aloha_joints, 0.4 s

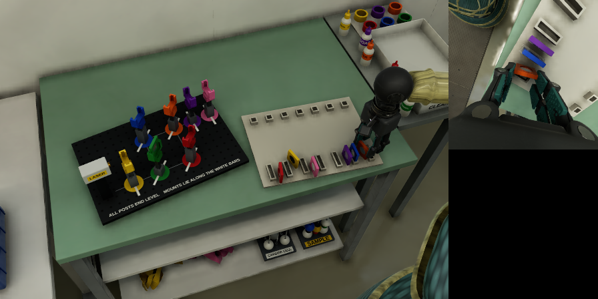R joints 118 74 68 131 98 90 -35, 533 -339 850, 1 -2 -100, 100 1 1, 40. Torso joints 461. Camera 82 354 1849, 51 -27 -81, -49 -87 -1
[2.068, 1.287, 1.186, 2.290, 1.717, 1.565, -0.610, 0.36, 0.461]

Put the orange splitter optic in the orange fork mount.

[2.103, 1.280, 1.203, 2.279, 1.759, 1.597, -0.613, 0.33, 0.461]
